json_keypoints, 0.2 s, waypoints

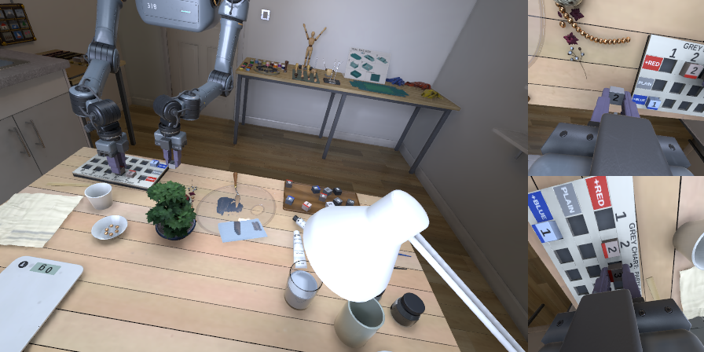R 527 -45 46, 0 -1 -100, 100 -3 1, 24. L 471 135 71, 0 0 -100, -5 -100 0, 24. Base. Camera 1196 492 616, -80 -2 -59, -12 98 13
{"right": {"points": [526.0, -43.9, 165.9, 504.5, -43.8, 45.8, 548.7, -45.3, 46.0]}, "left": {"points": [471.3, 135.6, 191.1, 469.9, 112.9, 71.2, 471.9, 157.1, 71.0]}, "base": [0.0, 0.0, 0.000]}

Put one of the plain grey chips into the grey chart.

{"right": {"points": [525.9, -43.0, 156.1, 516.4, -43.2, 36.0, 536.7, -44.1, 36.1]}, "left": {"points": [471.2, 135.6, 191.1, 470.4, 124.9, 71.2, 471.3, 145.1, 71.1]}, "base": [0.0, -0.6, 0.000]}
